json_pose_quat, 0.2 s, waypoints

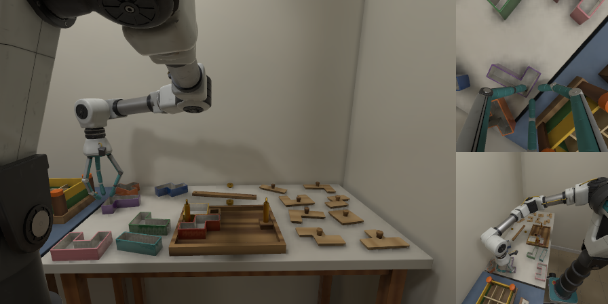R 513 56 55, 0 0 -100, -1 100 0, 31, tips 0 -21 200, 19 11 199, -19 11 199. Base. Camera -281 -266 382, 96 -15 -24, -16 -99 -1
{"arm": {"position": [0.513, 0.056, 0.055], "rotation": [0.001, 0.003, -1.000, 0.001], "gripper": 0.031, "thumb": [0.000, -0.021, 0.200], "index": [0.019, 0.011, 0.199], "middle": [-0.019, 0.011, 0.199]}, "base": [0.000, 0.000, 0.000]}

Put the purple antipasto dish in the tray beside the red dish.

{"arm": {"position": [0.513, 0.056, 0.034], "rotation": [0.000, 0.003, -1.000, 0.001], "gripper": 0.017, "thumb": [0.000, -0.013, 0.200], "index": [0.013, 0.008, 0.199], "middle": [-0.013, 0.007, 0.199]}, "base": [0.000, 0.001, 0.000]}
